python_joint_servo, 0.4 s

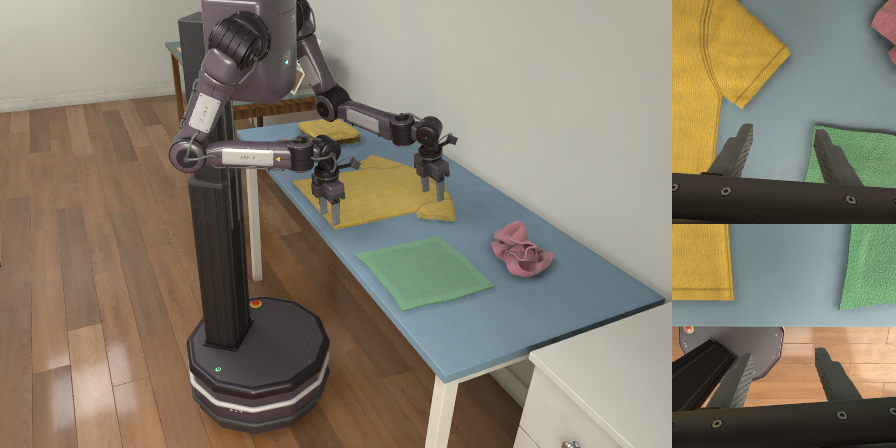R joints -29 8 -15 121 -25 -86 -1, 287 -113 882, 6 6 -100, 68 -73 0, 60. L joints 26 -4 -34 69 25 -90 50, 566 64 908, 15 14 -98, 68 -73 0, 60. Torso joints 871. Base. Camera 608 -1513 1686, -18 85 -50, 97 22 2
right.servo_j([-0.504, 0.139, -0.269, 2.118, -0.437, -1.510, -0.011])
right.gripper.move(0.060)
left.servo_j([0.456, -0.063, -0.593, 1.201, 0.443, -1.567, 0.876])
left.gripper.move(0.060)
torso.move(0.871)
base.move(0.000, 0.000, 0.000)

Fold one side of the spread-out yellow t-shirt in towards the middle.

right.servo_j([-0.506, 0.138, -0.266, 2.119, -0.438, -1.508, -0.013])
left.servo_j([0.457, -0.063, -0.595, 1.202, 0.444, -1.568, 0.878])
base.move(0.007, 0.079, -0.048)
